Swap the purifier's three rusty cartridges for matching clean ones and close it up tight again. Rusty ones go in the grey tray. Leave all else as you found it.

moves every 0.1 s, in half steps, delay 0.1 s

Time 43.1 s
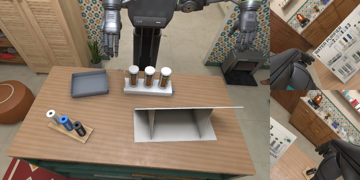C553 R483586368500600500494500400081t513490603i518589604m503590605r489590602l476588586e432547447 L601593385500600500506500600080t513510603i518411604m503410605r489410602l476412586e646572465

Li502500500r501552479l504541500
Lm502500500r502549457l506553479
Lr501529459l504539462
Lr500505475l502516465
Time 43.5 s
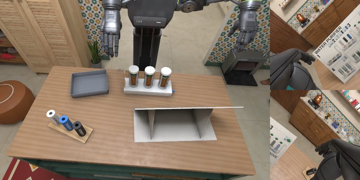C553 R483586368500600500494500400081t513490603i518589604m503590605r489590602l476588586e432547447 L601593385500600500506500600080t513510603i520411604m505410605r490465573l481461579e646572465

Lr501500492l500500483
Ll500499494
Lr500500498
Rr500495501l500499500 Lr500500497l501500498
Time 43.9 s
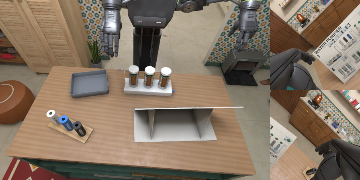C553 R483586368500600500494500400081t513490603i518589604m503590605r489590602l476588586e432547447 L601593385500600500506500600080t513511603i520411604m505410605r492467558l482467552e646572465

Ri501500500m501500500r500472498l501485506
Ri502500500m502500500r501448478l504459500
Rr502452460l506447479
Rr501473457l504461462
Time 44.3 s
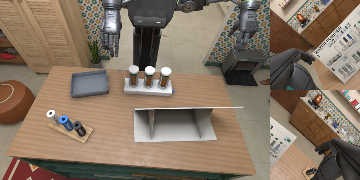C553 R483586368500600500494500400081t513490603i519589604m505590605r491541584l480548587e432547447 L601593385500600500506500600080t513511603i520411604m505410605r492467556l482467550e646572465

Rr501492475l502484465
Rr500499490l500500483
Rr500500496l500501494
R501506508500502500500t500505501i500494501m500495500l500500497 L490504505500506500500t500495501i500506501m500505500
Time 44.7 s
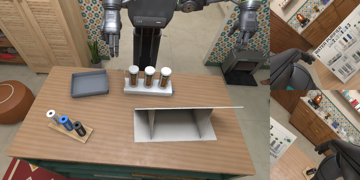C553 R483586368500600500494500400081t513489603i520589604m505590605r491533557l482533552e432547447 L601593385500600500506500600080t513511603i520411604m505410605r492467556l482467550e646572465

R505522518500504500500 L474516508500520500500
R514548535500512500500m500495500l501500499 L453532513500544500500m500505500e505528486
R525580552500520500500t500505501i500498500m500499500 L431550517500574500500t500495501i500502500m500501500e507540480
R532604568500530500500t500514502i500494501m500494500r500500498l501500498 L417560519500600500500t500486502i500506501m500506500r500499498l500500498e502532476
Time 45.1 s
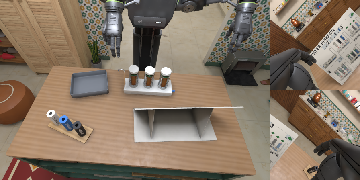C553 R485593373500600500488500401076t513495604i520583605m505584605r491534556l482533550e432546447 L594597386500600501526499596076t513505604i520417605m505416605r492467556l482467550e647575464

R539622580500538500500t500501500i501500500m500498500r501500500l500500499 L411564522500618500500t500499500i500501500m500502500r500499500l500500499
R542628585500544500500i500501500l500500501 L413562522500626502500i500499500
R542634587500548500500r500500501l500500501e566492462 L417560519500630504500r500500501l500500501
R540634584500546500500e579498451 L419558517500630504500
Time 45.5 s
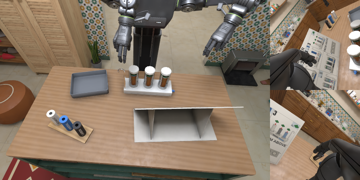C553 R492611384499600500469500405072t513498605i520582606m505582605r492534555l482533550e435545446 L582607389502600501576498565071t513502605i520418606m505418605r492466555l482467549e646577460

R537630580502542498500e585508444 L421558517500632504500
R531616570502532498500 L421556517500632504500
R524594555502522498500 L419558519500632504500e427492393
R514564537500514500500 L415560520500632502500e412494387
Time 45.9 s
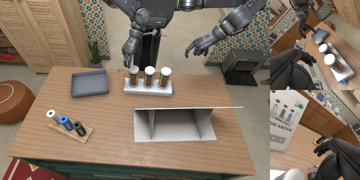C553 R498634397500600500447500415074t513496604i520582606m505582605r492534555l482533550e451547435 L568618391501600500599499487073t513504604i520418606m505418605r492466556l482467550e637575443

R505536522 L413562520500630502500e396500385
L409566522500628502500e377480392
L405572524502624502500e349454404
L411572522500608502500e341444422
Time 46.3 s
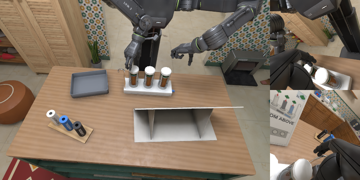C553 R499638399499600500444500417074t513496604i520582606m505582605r492534555l482533550e454548433 L554629394500600500564500424074t513504604i520418605m505418605r492466556l482467550e618572425

L427564519500582500500e364464443
L449548513498552500500e409490464
L473528510e453500481
hold
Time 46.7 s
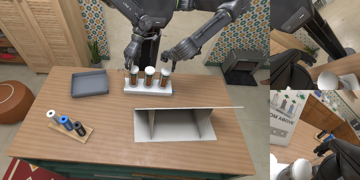C553 R499638399500600500445500417074t513496604i520582606m505582605r492534555l482533550e454548433 L543638397501600500532500405074t513504604i520418606m505418605r492466556l482467550e600568417

hold
hold
L500498502500500500500
hold
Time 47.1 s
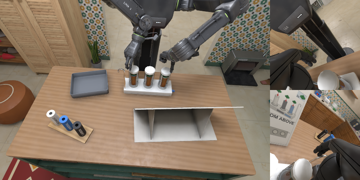C553 R499638399500600500445500417074t513496604i520582606m505582605r492534555l482533550e454548433 L543638397500600500531500405074t513504604i520418606m505418605r492466556l482467550e600567417

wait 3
R500498504
L498498504
R500498504
hold
hold
R498522502t500503500i500498500m500498500 L500522502500502500500t500497500i500502500m500502500
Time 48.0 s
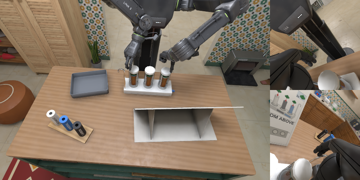C553 R499638400500600500445500417074t513496604i520582606m505582605r492534555l482533550e454548433 L543638397500600500531500405074t513504604i520418606m505418605r492466556l482467550e600567417

R498544502500502500500t500505500i500496500m500495500 L498544502500504500500t500495500i500504500m500505500
R498564502t500505500i500496500 L498564502t500495500i500504500
R500568502t500505500i500496500m500495500 L498568502t500495500i500504500m500505500e487534483
R500550502t500502500i501500500m500499500 L500550502t500498500i500499500m500501500
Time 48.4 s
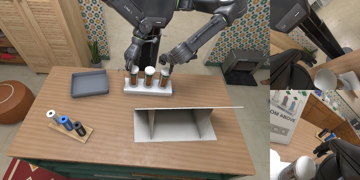C553 R499645400500600500444500417065t513501604i520578606m505578605r492534555l482533550e457553429 L543645397500600500529500404064t513499604i520422606m505422605r492466556l482467550e599572415

Rt500512500i500495500m500494499r500500499l500500499 Lt500488500i500505500m500506499r500500499l500500499
Rt500501500i500499500m500499500r500500501l500500499 Lt500499500i500501500m500501500r500501500l500501500
R498500504t500509500i500496500m500495500r500500499 Lt500492500i500503500m500504500r500500499l501500500
Rt500496500i500500499m500501501r500500501l500500501 Lt500501500m500499501r500500501l500500501
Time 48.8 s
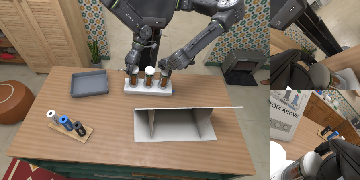C553 R499650400500600500444500417056t513506605i520575606m505574605r492534555l482533550e458555427 L543650397500600500529500404058t513496604i520425606m505426605r492466555l482467550e598573414

Rm500501500l500500501 Lm500499500
Ri500501500
Rt500502500i500496501m500497500 Li500501500m500503500
Rt500504500i500493501m500495500 Li500504500m500505500r500500499
Ri500495500 Lm500505500e504512498
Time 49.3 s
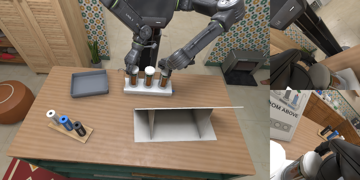C553 R499650400500600500444500417056t513505605i520574606m505573605r492534556l482533550e458555427 L543650397500600500529500404059t513497604i520425606m505427605r492466556l482467550e598573414

Rt500504500i500501500m500495500 Li500504500m500505500
Rt500507500i500498500r500500499l501500499 Li500504500m500505500e510520497
Rt501524497i499489500m500489498r500500498l501500498 L498498504500498500500i500504500m500502500
R500500502500496500500t503539490i498479498m500481495r500500497 L500500502500496500500i500504500m500499500
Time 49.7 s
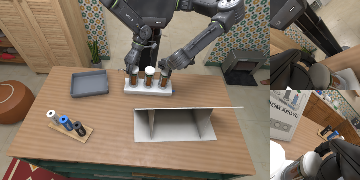C553 R499650400500600500444500417052t513507605i520573606m505571606r492534556l482533550e458555427 L543650397500600500529500404054t513498604i520431606m505431605r492466555l482467550e600576414

R500500502500486500500t503542487i498477497m500479494l501500498 L500500502500486500500i500501500m500499500
R500498502500472500500t503542486i498476496m500477493r500500497l500500498e484494507 L500500502500472500500t501483499i500507499m500508498r500500499l501500499
R500498502500452500500 L500498502500452500500t502466495i499515497m500517495r500500497l501500498e543514513
R500498502500430498500r500500498l500500498e437506514 L500498502500432500500t505455488i498522495m499522493e566532524
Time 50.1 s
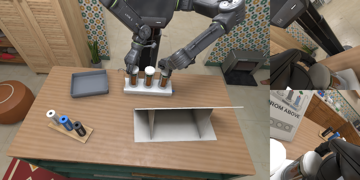C553 R499650400500600500451500413049t516509605i520572606m504570605r492534552l483533547e455555428 L543650397501600500538500408051t511496604i520432605m505432605r492466555l482467550e603576415

R502498502500404498500t499542485r500500498e383542518 L500498502498406500500l501500498e594550534
R504498502500384498500e339582525 L498498500498386500500t510455487i497522495m498523493r500500498l501500498
R502498504500370498500t498541485r500500498l500501498e326608539 L498498500498372502500t512455487r500500498e594512556
R500498504498366498500e341612552 L500498502500366502500t512455487r500500498l500500498e580490559
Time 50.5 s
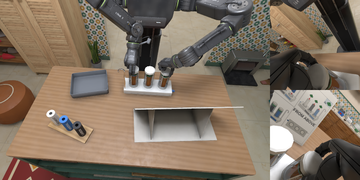C553 R499650399500600501502501400049t512510605i520572606m504570605r492533550l482533546e434564432 L543650397502600500579499439048t508494604i521434605m505432605r492466552l483467547e618581422

R498500506498366498500e379588554 L502498504500366502500e564480556
R498500506498370498500t505540486m500476493r500501498l500501499e427544545 L502498504498370502500r500500498l500500498e535454544
R500498506498382498500e472504526 L502498506498384502500e506432532
R500498504498398498500e487510511 L503498508500398504500e495444518
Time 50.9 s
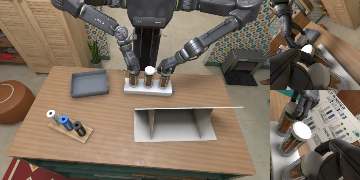C553 R499650399498600501570502428049t509511604i521573606m504572605r492534548l482534544e419573439 L543650396502600500599498510049t513494605i521433605m504433605r492466550l482467545e625575429

R500498502498408498500t507539487i498474495r500501499l500501499e484546499 L501500512500410502500i497524494r500499498l500499498e507492510
R500498502500400498500 L501500510500402500500e518542499
R500498504502386498500 L501498508498386500500e507558484
R500498506502372498500 L502498504496372500500e480546465
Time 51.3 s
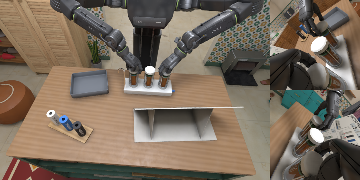C553 R499650399498600499595502469049t512511604i521572605m505571605r492535547l482535543e417578439 L543650397501600501584498554048t510494604i520433605m504432605r492466548l482466544e626574431

R500498506502366498500t505540486i496475496r499501499 L500498504496366500500e442518446
R501498508502364498500 L498498504498366500500t508458487m500525492r499499499l500499499e400480434
R499498508502366498500e582520435 L496498506498366500500e363436435
R499498508502374498500e592492438 L497498508498374498500e346412448
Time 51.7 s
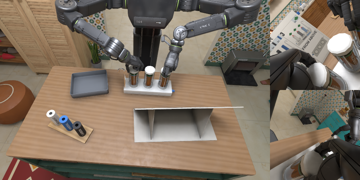C553 R499650399499600499587502548049t512510604i520572605m504571605r491536547l482535543e425590429 L543650396499600502517499599049t513493605i520432605m504432605r492465547l482465543e615575422

R497498508502388498500e597462446 L497498508498388496500e348410468
R497498508502420500500e578458463 L497498508498420494500e385438481
Re551470479 Lt504458487i498526494r500499500e431466492
R494498506500482502500 L496498506500482496500
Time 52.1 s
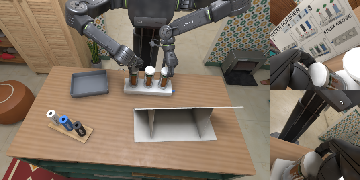C553 R500650399501600499549500587049t512509604i519571605m504570605r491536547l482535543e436585423 L544650396498600500463499593048t514493605i520431605m503432605r491465547l482465542e599565418

R494498506 L494498506
hold
hold
R494498506502502500500t503528495i499486499m501487497 L494498506500502498500t501473495i499516497m501516496e492494501
